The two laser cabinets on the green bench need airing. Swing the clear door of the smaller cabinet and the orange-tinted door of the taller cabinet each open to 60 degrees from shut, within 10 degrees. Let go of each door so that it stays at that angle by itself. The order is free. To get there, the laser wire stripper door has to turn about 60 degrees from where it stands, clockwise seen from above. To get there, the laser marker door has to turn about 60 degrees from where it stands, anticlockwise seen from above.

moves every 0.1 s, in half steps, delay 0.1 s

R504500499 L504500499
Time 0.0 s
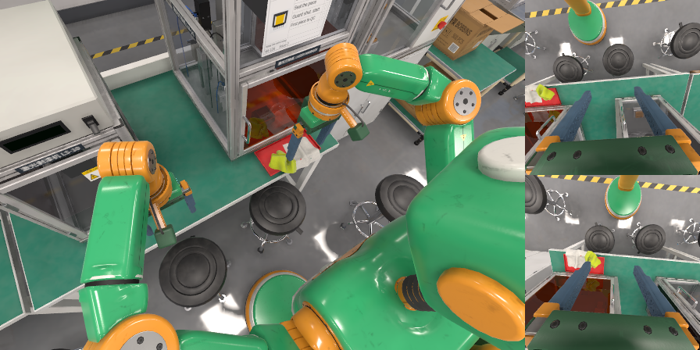C563 R538628334499600500416500445080e589578329 L467634291500600500416500446080e478577241

R499506504503510503500 L496502495510488506500
R493514512507528509496 L485506490524470512496
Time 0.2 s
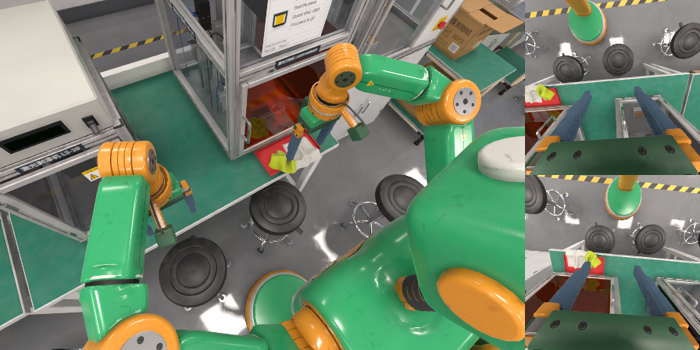C563 R538628335499600501415499447080e589578329 L466635291498600502418500443080e477578239

R486524523510550514500 L473512487542446515500
R480532533512570521497 L465518485558426515497
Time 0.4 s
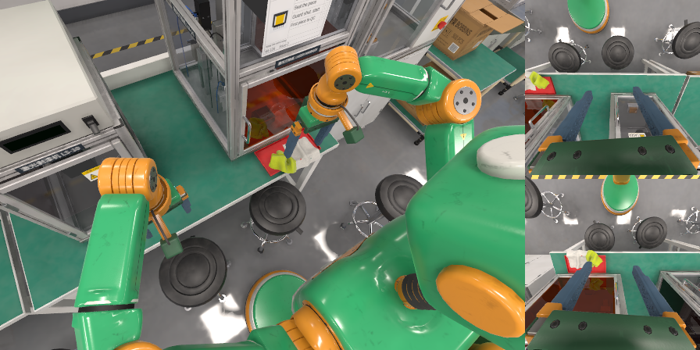C563 R535631338493600506405496468073e590579330 L463636289489597520434508425073e476580229

R475538538511580526500 L462524490566416504500
R474540541506582529500 L463528500566418492500
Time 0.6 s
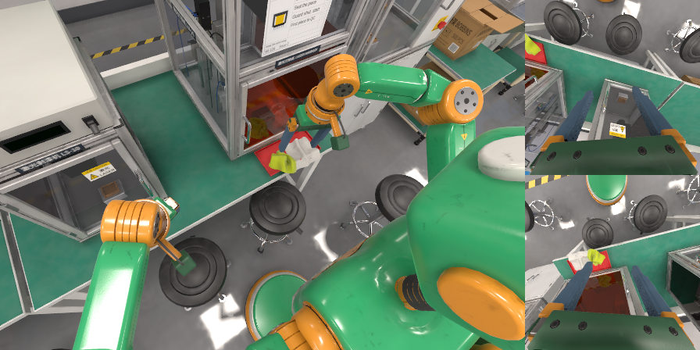C563 R533634341488599511401489490073e592580331 L460638288481592535452522415073e474589217

R473542545503582532500e512508507 L466534512563422480500
R474542547499580534495 L468538519558426471495
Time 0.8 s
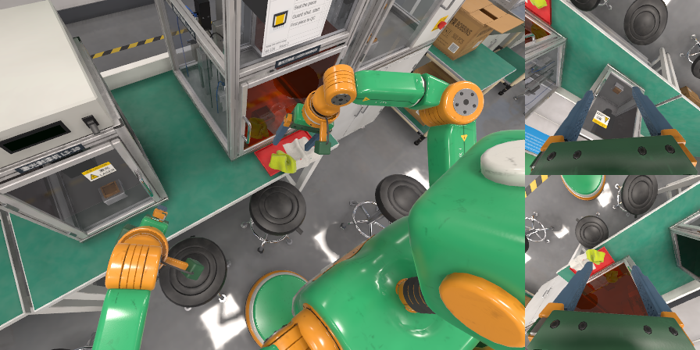C563 R529640347480596518406476526068e593581331 L455642291475581553485551415068e473603211

R476538546494578537500 L469540523554428462500e511610480
R477538544490578538497 L470544525552432456497e517580487
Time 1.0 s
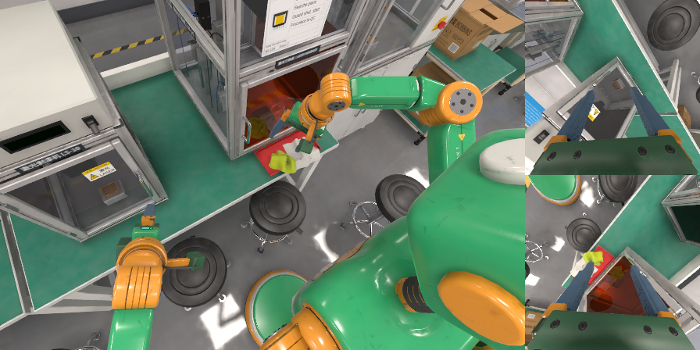C563 R526644352473594521421466551065e593582332 L452646294472573562514567427065e474615209

R476538540488578539500 L473544528551438451500e517558493
R473538539484576540497 L473546530547442445497e513550503
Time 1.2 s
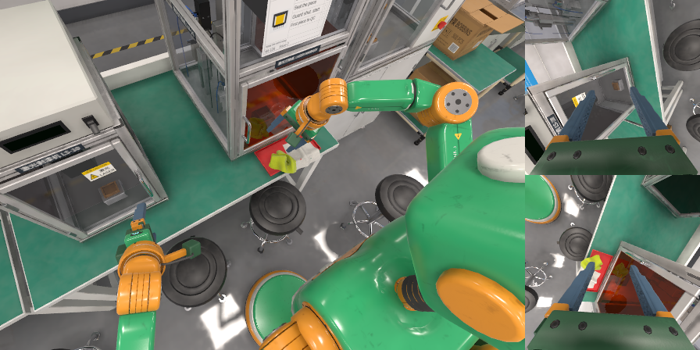C563 R524647355469592524437461568065e594584333 L450650297471568567534573441065e476622208

R473538539480572541500 L472546533545444439500e512554513
R474540541476572542500 L473546537546446435500
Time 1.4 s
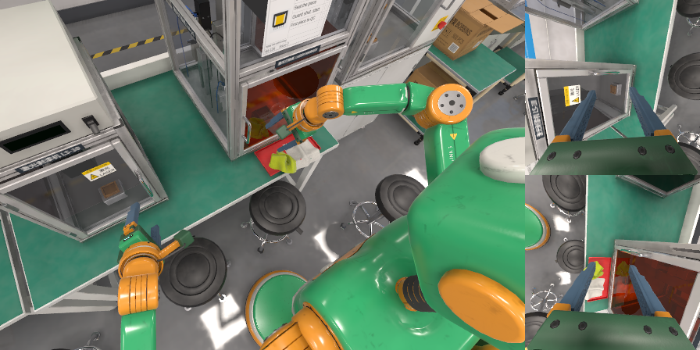C563 R520652360461588527470460587062e593587335 L447655302472561574566568468062e478628209

R472540539475570542500 L476546540546448433500
R471540537471568545495 L478544541545452431495
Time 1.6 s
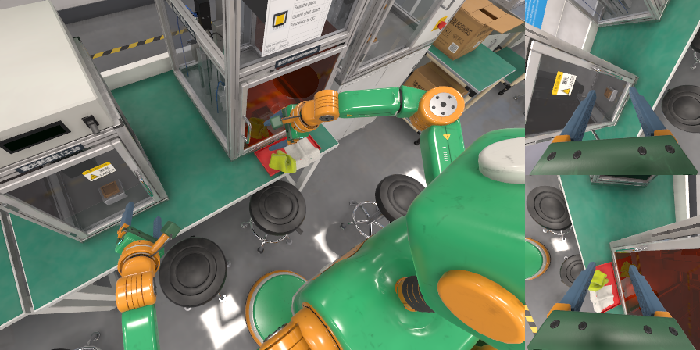C563 R517657364455585528498467594057e593590336 L444659307473555579584553491057e479635212

R472538535469566546500 L480540539547456431500
R474536532467562545500 L481536535548460433500
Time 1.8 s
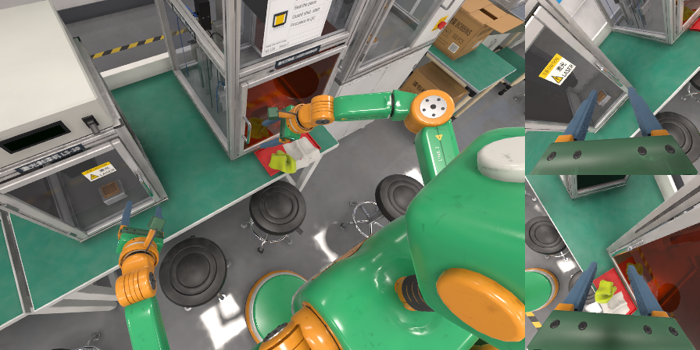C563 R514661368448580530525481595057e592594337 L442663312475548584595530512057e482642217

R478530525471550537500 L484530525540468443500
R484522517478536527500e488524503 L488522516530478458500
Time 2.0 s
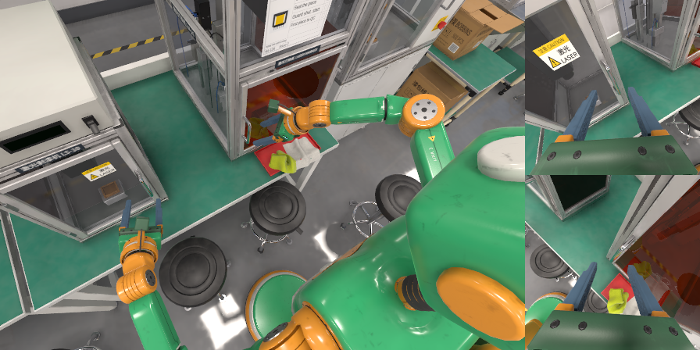C563 R511664371444577530542495591057e591598338 L440665315475541588597508524057e486648221

R492512508488522516500 L493512506518488476500
hold
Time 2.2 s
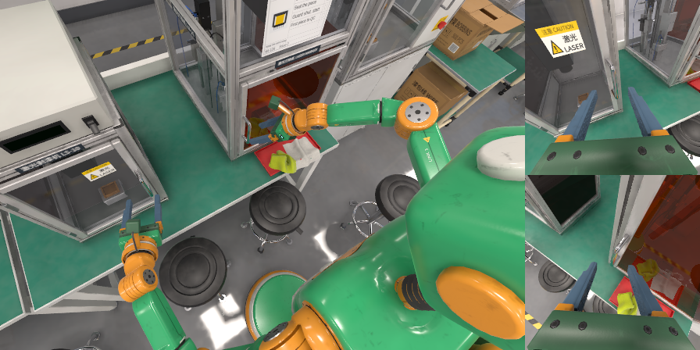C563 R510665372443576531548500588057e590600338 L440666316475538589596500527057e487650223

hold
R503500497501500502500
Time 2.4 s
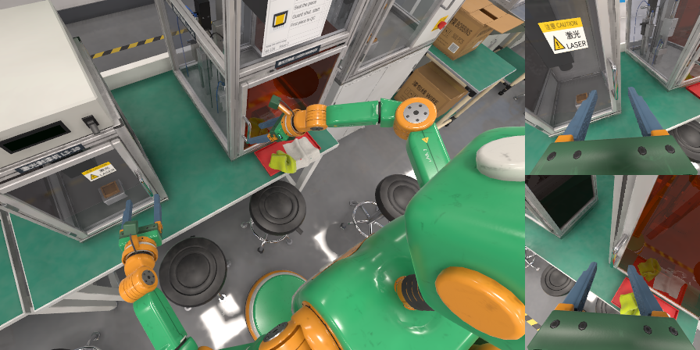C563 R510665371442575531548500588057e590600338 L440666316475538589596500527057e487650222

hold
hold
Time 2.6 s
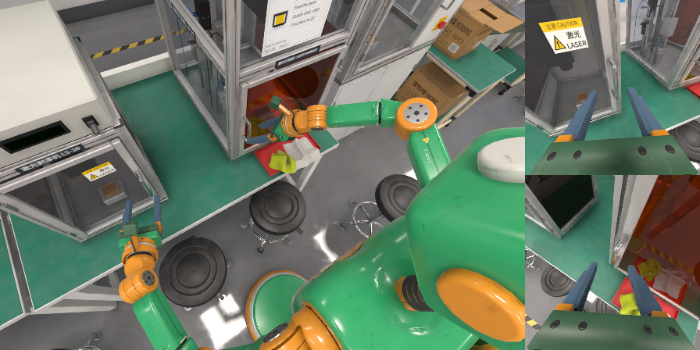C563 R510665371442575531548500588057e591600338 L440666315475538589596500527057e487650222

hold
hold
hold
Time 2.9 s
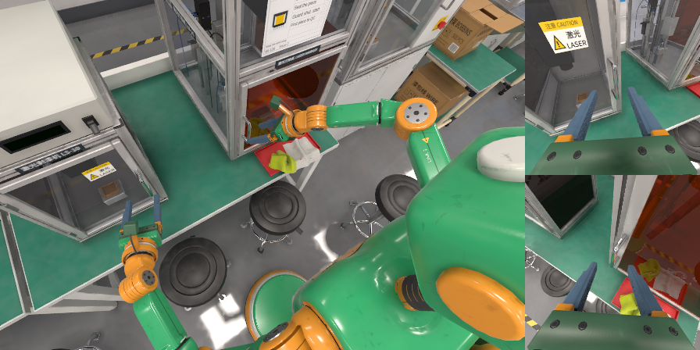C563 R510665371442575531548500588057e591600338 L440666315474538589596500527057e487650222

R505498496 L505498496
hold
hold
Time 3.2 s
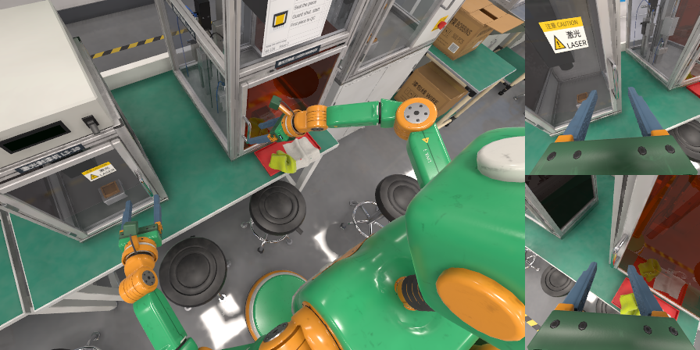C563 R510665371442575531548500588057e591600338 L440666315474538589596500527057e488650222

hold
R500504500500500500487 L501502504500500500487
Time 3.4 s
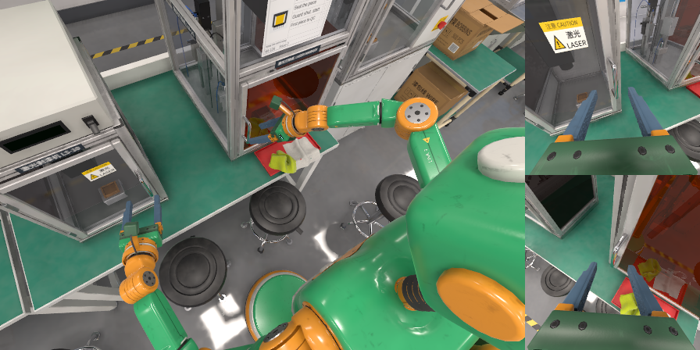C563 R511665371442575531548500588057e591600338 L440666315474538589596500527057e487650222

R491516507 L500508523
R480528512500500500486 L499514542501500498479
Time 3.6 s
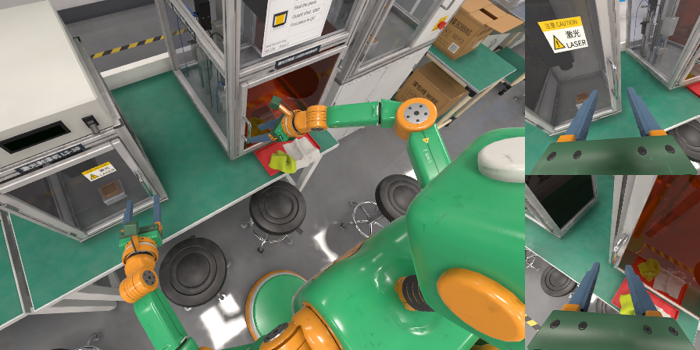C563 R510666372442575531548500588044e590601338 L440667317474538589596501527044e487650224

R472536518 L497518555
R472536518502500499495 L494520554500498500495
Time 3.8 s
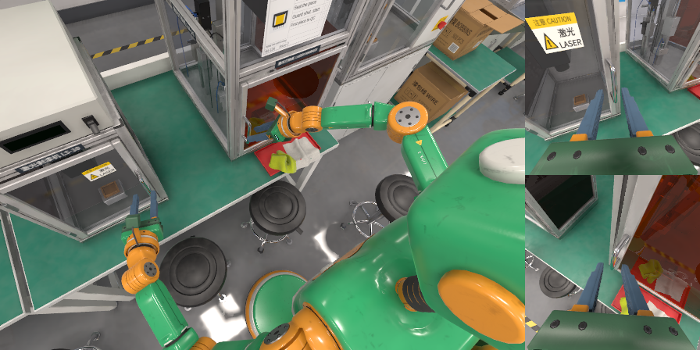C563 R506670374442575531548500588033e585605338 L439669323475538589596499527033e487651230

R480526512 L496514538
R491514505502500501479 L500508521500500500480
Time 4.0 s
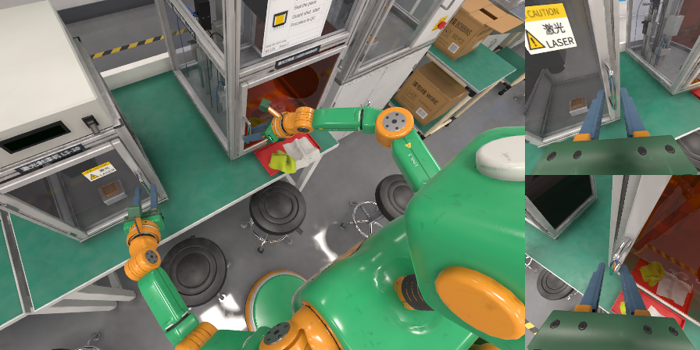C563 R504673375443576531548500588028e582608337 L438671328474538589596500528028e486651234

R498504501
hold
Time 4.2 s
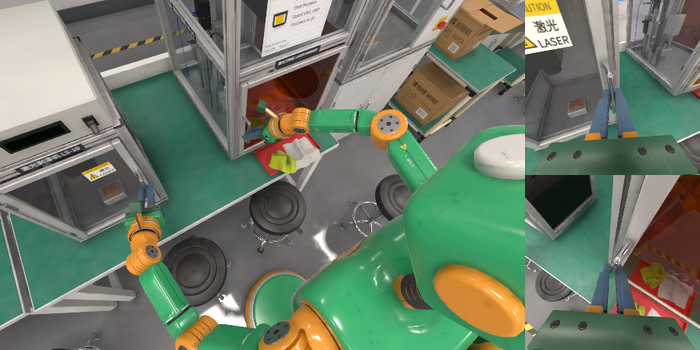C563 R503674376442575531548500588010e581609337 L438671328474538589596500528010e486651236

L502500501
R505500496 L504498499500500500497
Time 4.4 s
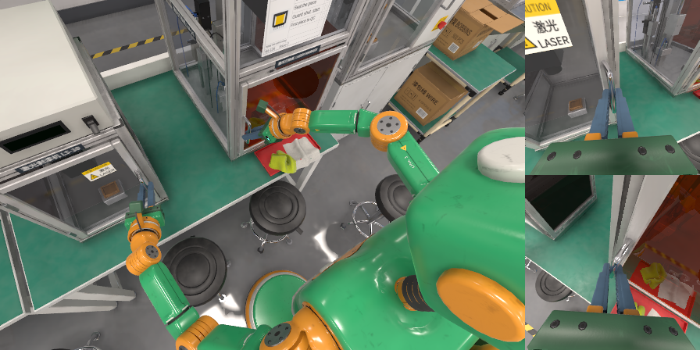C563 R503674376442575531548500588010e581609337 L438671329474538589596500528010e486651236

R513502488500494500500 L508498492502502499500
R522502475500486500500 L513498480502506499500
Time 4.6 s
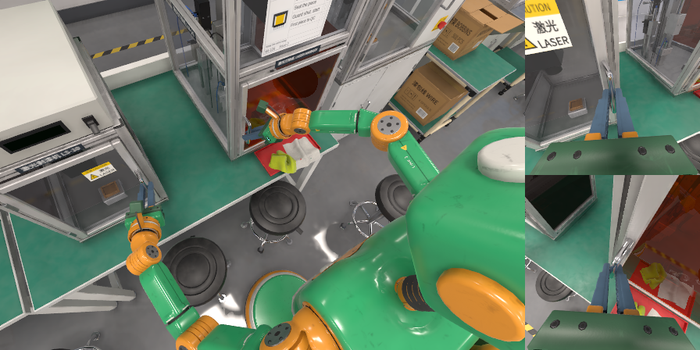C563 R504674374441575530545500589010e583609337 L438671328475537589596500527010e486651235

R539502456500478500500 L520498461500510500500
R557502438500472500500 L524498445499512498500
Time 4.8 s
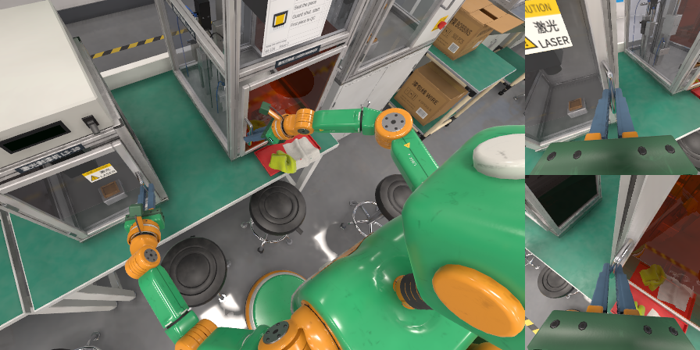C563 R506674371439575526539500592010e587607338 L439671325478537590597500524010e487651231

R568502431499468498500 L524498439499512498500
R573502434499468498500 L520496438500512500500
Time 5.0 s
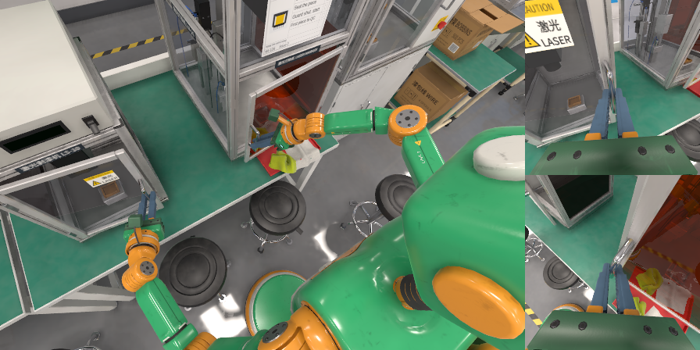C563 R513674364436575519529500596010e596606339 L442672318482537591598500519010e487651225

R576502437499468498500 L518496439499512498500
R580502438499468498500 L516496437499510498500
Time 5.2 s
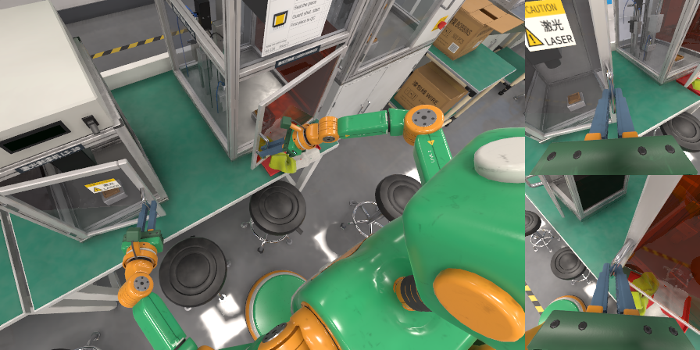C563 R522674357434575510515500599010e605606339 L443672310487537592599500514010e488650220

R583500441499468498500 L511496437498510501500
R588500444500468500500 L509494435498510501500
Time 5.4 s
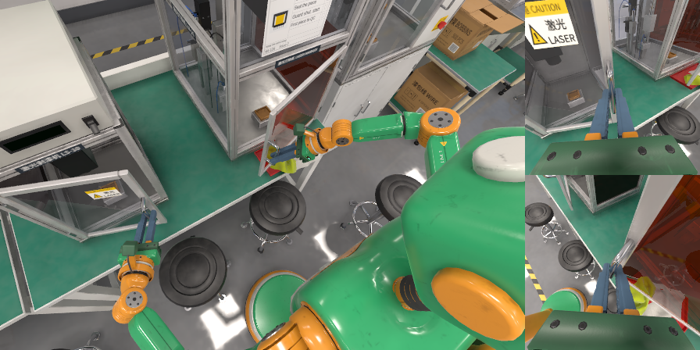C563 R531674351434575503504500600010e614607337 L444672303491537592600501510010e490649216

R592500449500470500500 L504494434499510498500
R595500455499472498500 L502494435499510498500
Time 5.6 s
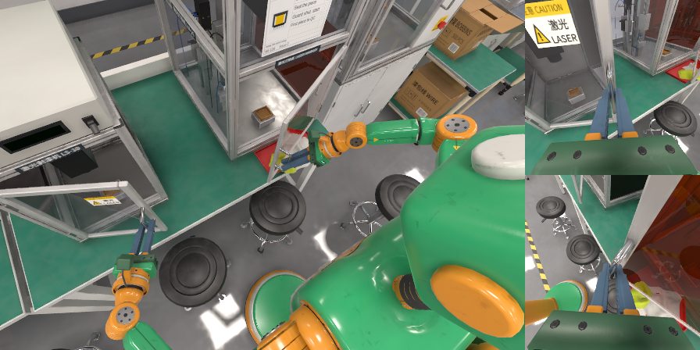C563 R538674347433575498496499600010e624609333 L444672298494537593600500507010e490648213

R599500460499472498500 L498494434500508500500
R602500463499474498500 L496494435500508500500
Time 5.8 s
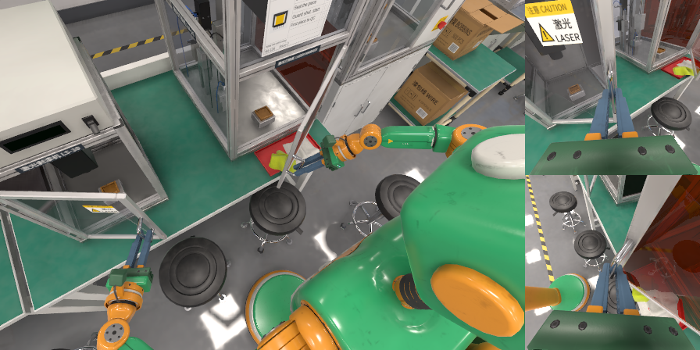C563 R548674344434575491486499599010e632610328 L443672292497537593600500503010e490647211

R605500468499476498500 L492494436500506500500
R607500474499476498500 L488494437499506498500
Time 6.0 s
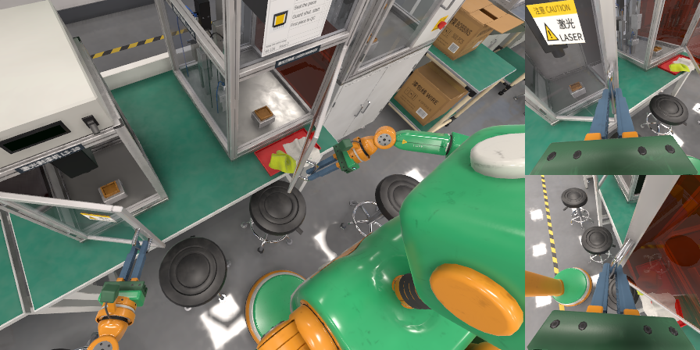C563 R561674340435575484475499597010e639611322 L441672284500537593600500500010e490646210

R609500482499476498500 L484492436500506500500
R609502488499480498500 L481492439500506500500
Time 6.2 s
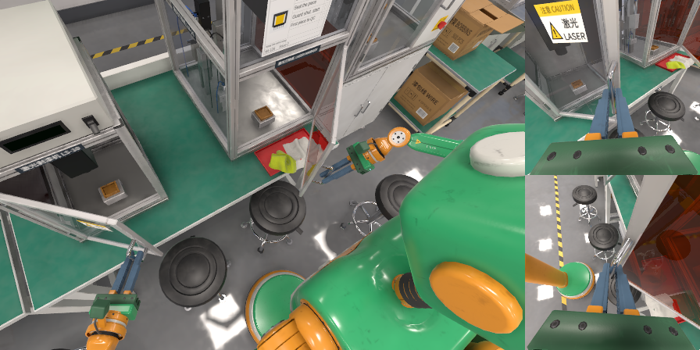C563 R569674339436575480469499595010e643611317 L439672279502537593600500498010e488644210

R604502494499484498500 L480492445500504500500
R593502497499486498500 L482492451500502500500
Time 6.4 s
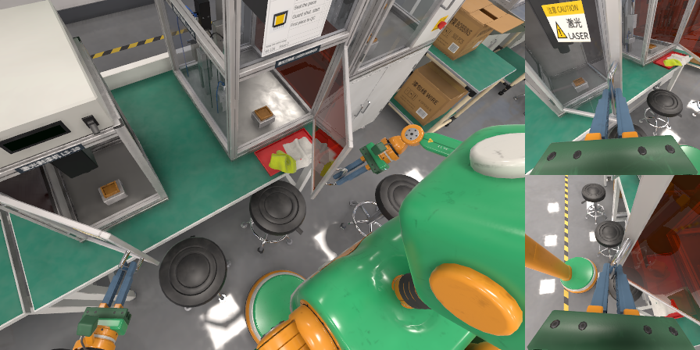C563 R582674339438574475462499593010e646611312 L436672272504537593600500496010e485641211

R568502499500490500500 L486492464500502500500
R546502500500494500515 L493494475499502498515
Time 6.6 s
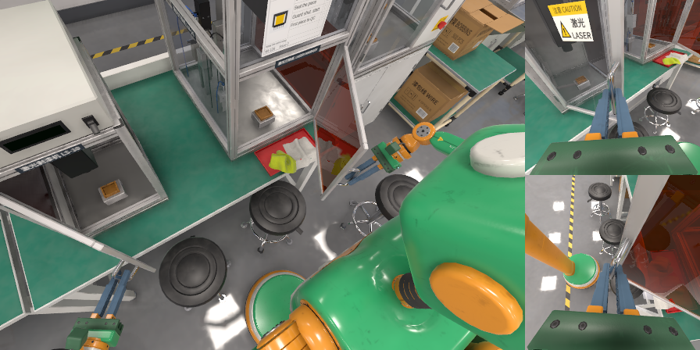C563 R587674339438574474460499592010e647611311 L434672269505537593600500495010e482639212

R524502497
R512502497501498498500 L502494493
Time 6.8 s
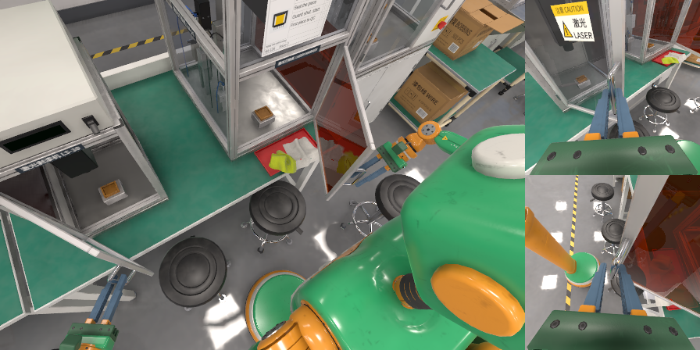C563 R590674339438574473459499591025e647611311 L434672268506537593600500494025e480637213

L500500500498498501500
hold
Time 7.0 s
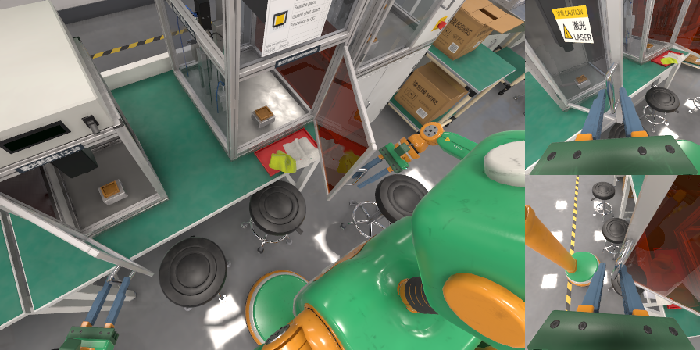C563 R590674338439574473458499591025e646611311 L434671267505538592600500495025e480637213

L499502502
hold
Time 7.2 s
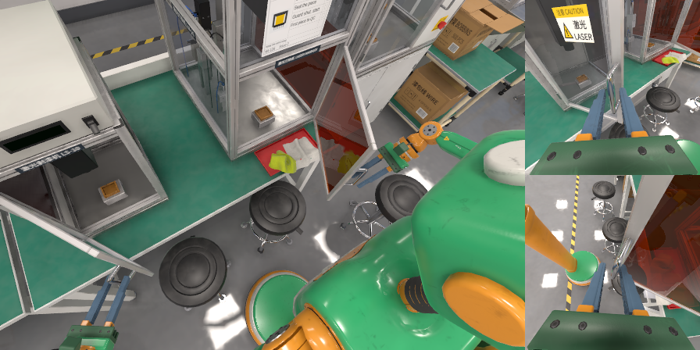C563 R590674339439574473458499591025e646611311 L433672268505538592600500495025e480637213

hold
R504498499 L503496497
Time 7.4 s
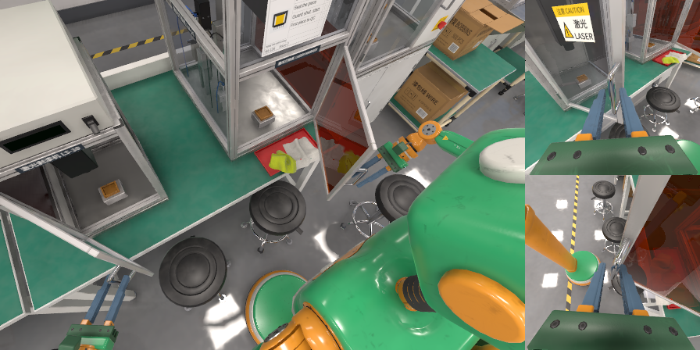C563 R590674339439575473458499591025e646611311 L434672268505538592600500495025e480637213

R509492502 L502492491
R514486506 L502484485
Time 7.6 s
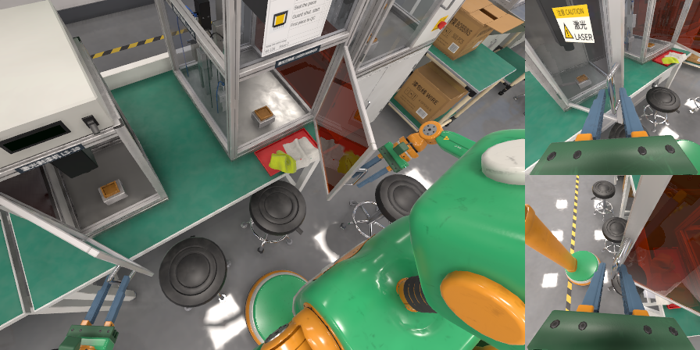C563 R590673339439574473458499591025e646611311 L434671267505538592600500495025e480637213

R526472511 L500470471
R539458514500500500515 L501456458500500500515
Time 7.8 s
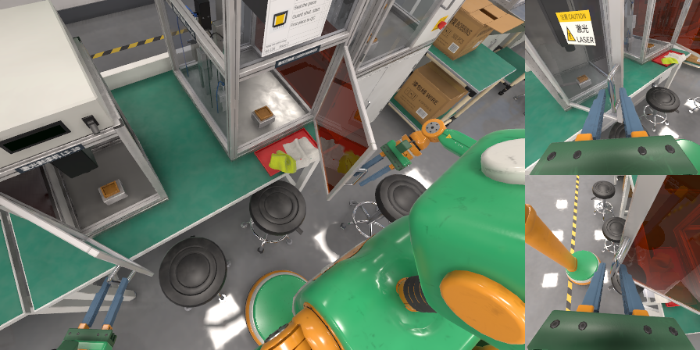C563 R593671340439575473458499591025e647611311 L433668265505538592600500495025e481636211

R549450518500502500500 L501446450
R551446519500504500540 L500442448501500502537
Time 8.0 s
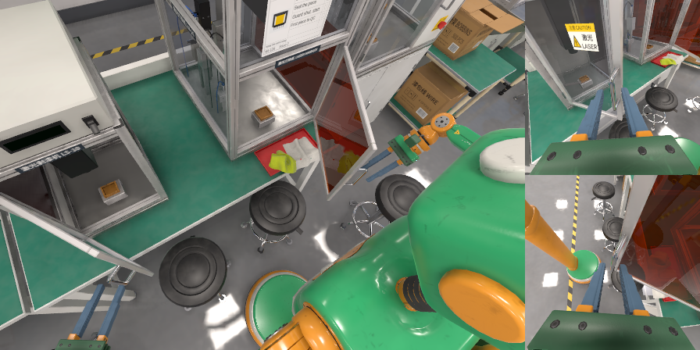C563 R599664343439575474459499591050e647611310 L433661258504538592600500496050e481633208

R547450520500504500530 L501446452
R540458518500502500519 L501454460502500499519
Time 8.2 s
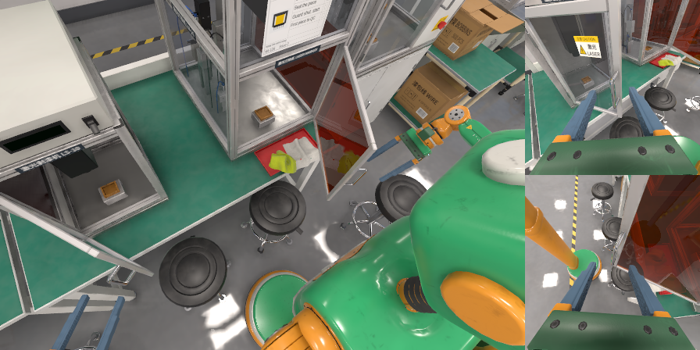C563 R604659345438574475461499592079e647610309 L433656253504538592600500496079e481630206

R528470511500502500500 L503468472
R516482506 L501480483
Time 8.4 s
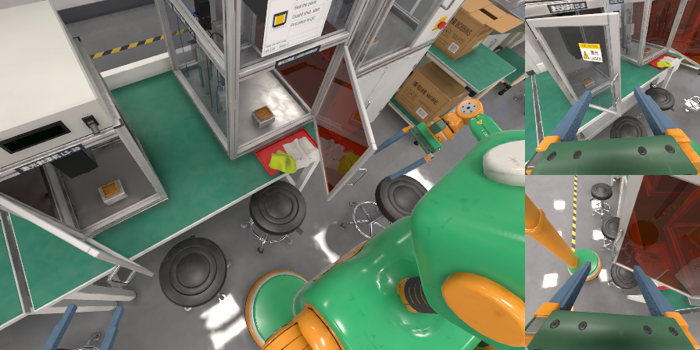C563 R606656346438574475461499592079e647610310 L433654251504538592600500496080e480628205

R507492502
hold
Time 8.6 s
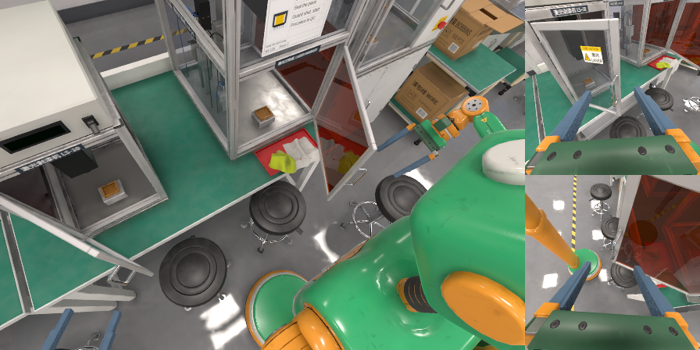C563 R607655346438574475461499592079e647610310 L433652250504538592600500496080e480627205

R502500499
hold
L501498498
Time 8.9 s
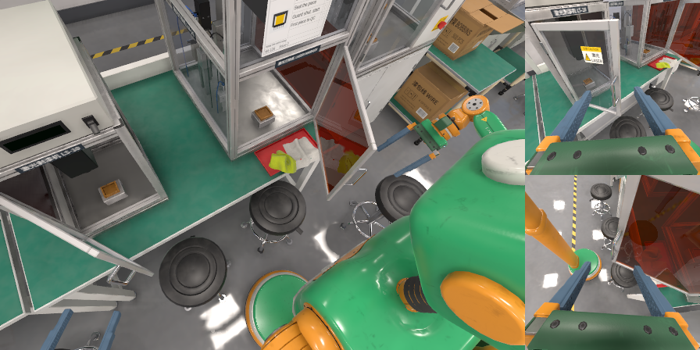C563 R607655346438575475461499592079e647610310 L433653250504538593600500496080e480627205

hold
R500500500
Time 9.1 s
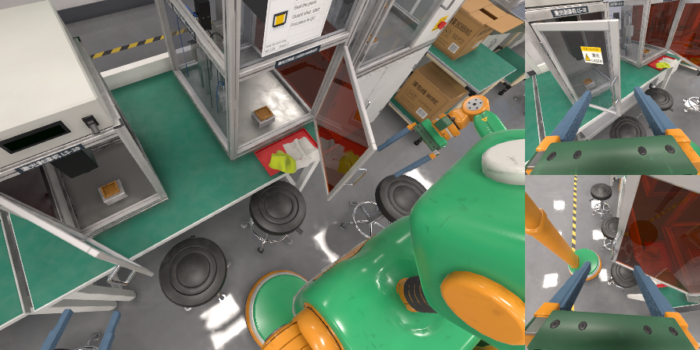C563 R607655346438575475461499592079e647610310 L433652250504538593600500496080e480627205

hold
R500502500
hold
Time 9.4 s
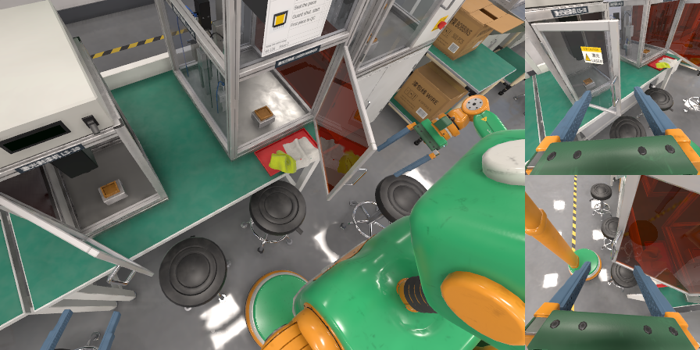C563 R607655346438575475461499592079e647610310 L433652250504538593600500496080e480627205

hold
hold
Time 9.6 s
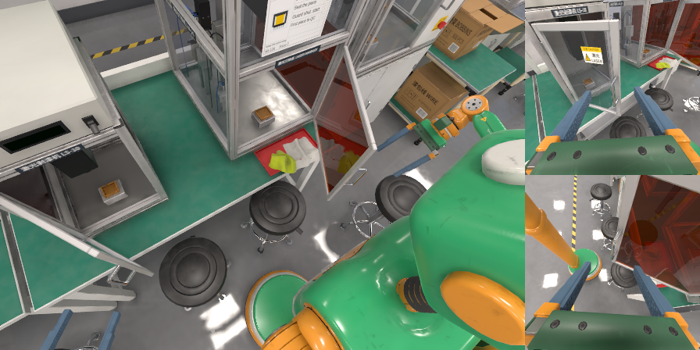C563 R607655346438574475461499592079e647610310 L433652250504538592600500496080e480627205

hold
hold
